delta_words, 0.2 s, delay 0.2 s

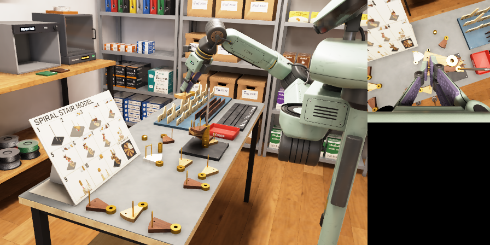R 18 289 1205, -39 87 31, 64 1 77, 3. Base. Camera 604, 1 34 94, 100 -4 0

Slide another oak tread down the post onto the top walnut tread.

R right 52 up 37 away 43 ccw 13 close 3
